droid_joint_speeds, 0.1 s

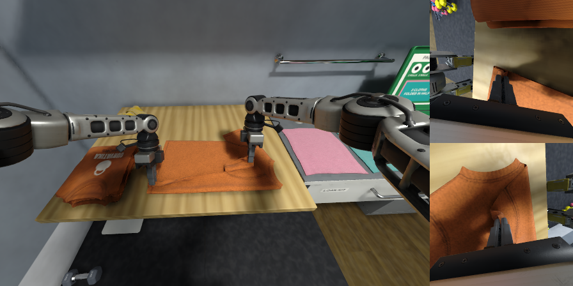R joints 84 18 -109 52 110 -86 -56, 506 -155 904, -33 1 -94, -94 5 33, 2. L joints 85 29 -116 68 113 -85 -59, 434 211 880, -46 2 -89, 88 -4 -46, 4. Torso joints 479. Base. Head -2 43. Camera 123 -3 1357, 73 -3 -69, -4 -100 0

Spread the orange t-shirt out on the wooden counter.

[0.48, 0.35, -0.30, 0.92, 0.21, 0.20, 0.43, 1.00, 0.17, 0.25, -0.01, 0.52, -0.16, 0.24, 0.24, 1.00, -0.008, 0.000, 0.000, 0.00, 0.00, 0.00]
